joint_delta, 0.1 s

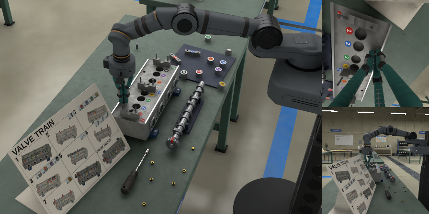R joints -18 -1 73 43 -20 74 28, 695 213 124, 1 1 -100, 50 87 1, 8. Torso joints 866. Base. Camera 63 1485 1320, 26 -71 -66, -94 -35 1

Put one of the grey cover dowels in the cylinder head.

R500500510480494518494510
